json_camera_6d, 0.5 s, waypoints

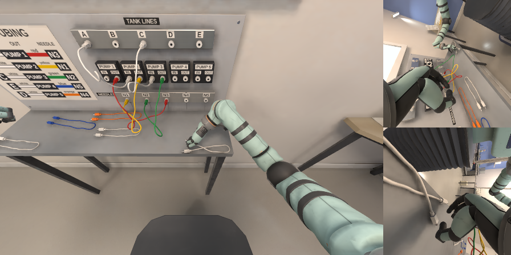R -7 56 579, -48 25 84, -51 70 -50, 15, tips 14 20 90, 14 57 91, 5 37 62. L -441 -16 304, -12 23 97, -97 19 -17, 0, tips 15 -30 90, 16 -48 92, 6 -37 63. Base. Head 0 43. Camera 1371, 0 -64 -76
{"right": {"position": [-0.007, 0.056, 0.579], "rotation": [0.715, 0.668, 0.206, -0.512, 0.701, -0.496], "gripper": 0.015, "thumb": [0.014, 0.020, 0.090], "index": [0.014, 0.057, 0.091], "middle": [0.005, 0.037, 0.062]}, "left": {"position": [-0.441, -0.016, 0.304], "rotation": [0.223, 0.955, -0.195, -0.967, 0.192, -0.166], "gripper": 0.000, "thumb": [0.015, -0.030, 0.090], "index": [0.016, -0.048, 0.092], "middle": [0.006, -0.037, 0.063]}, "base": [0.000, 0.000, 0.000], "head": [0.000, 0.749]}

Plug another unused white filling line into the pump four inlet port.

{"right": {"position": [-0.004, 0.059, 0.593], "rotation": [0.717, 0.662, 0.218, -0.497, 0.705, -0.506], "gripper": 0.009, "thumb": [0.014, 0.023, 0.090], "index": [0.015, 0.054, 0.091], "middle": [0.005, 0.037, 0.061]}, "left": {"position": [-0.441, -0.016, 0.304], "rotation": [0.223, 0.955, -0.195, -0.967, 0.192, -0.166], "gripper": 0.000, "thumb": [0.015, -0.031, 0.091], "index": [0.016, -0.048, 0.092], "middle": [0.005, -0.036, 0.062]}, "base": [0.000, 0.000, 0.000], "head": [0.000, 0.749]}
